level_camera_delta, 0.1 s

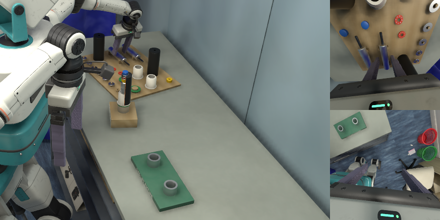R -156 713 883, 0 100 0, -12 0 -99, 128. L -110 1048 1983, -22 93 31, -81 0 -58, 42. Base. Camera 1864, 5 56 82, 100 -10 0

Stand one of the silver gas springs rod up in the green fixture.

L500516500500500500500 B500500500
